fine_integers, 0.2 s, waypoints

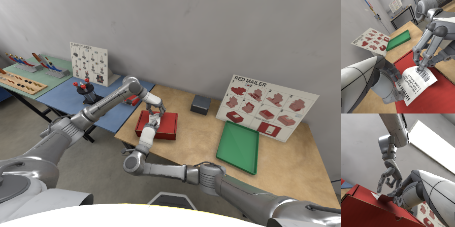R 503 142 111, 83 -18 -53, 49 -20 85, 0, tips 18 44 134, 26 53 135, 7 53 134, -11 47 60. L 590 148 104, 0 -2 -100, 0 100 -2, 34, tips 14 -26 134, 25 -75 135, 7 -75 135, -11 -43 71. Base. Head 6 50. Camera 132 12 670, 64 7 -77, 11 -99 0
50277,14240,11140,18090,13292,8249,0,1758,4442,13360,2642,5301,13540,689,5334,13443,-1098,4674,6022,58980,14809,10393,49,31388,-337,3358,1446,-2552,13403,2519,-7511,13498,673,-7548,13530,-1052,-4340,7097,0,0,0,1061,8712

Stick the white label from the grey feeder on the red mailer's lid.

50346,14186,11155,18091,13322,8251,0,1440,5539,12970,2433,4738,13302,654,5039,13300,-1097,4682,6024,58912,14665,9285,47,31390,-306,3379,1459,-2533,13402,2521,-7513,13499,671,-7563,13535,-1065,-4344,7177,0,2,3,1051,8707
